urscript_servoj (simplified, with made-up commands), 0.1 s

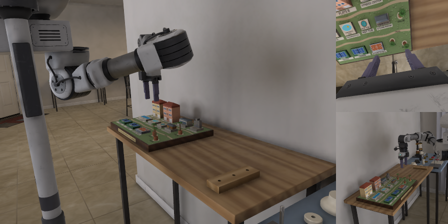R joints 56 102 -72 133 110 -94 80, 564 75 1017, 2 1 -100, 0 -100 -1, 71. Torso joints 636. Base. Camera 97 -851 1178, 49 84 -21, 86 -51 -5
servoj([0.9798, 1.7741, -1.2612, 2.3266, 1.9111, -1.6406, 1.3880])
rq_move(90)
set_torso([0.636])
set_base([0.000, 0.000, 0.0000])

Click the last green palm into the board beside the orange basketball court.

servoj([0.9786, 1.7704, -1.2683, 2.3273, 1.9048, -1.6387, 1.3865])
rq_move(69)
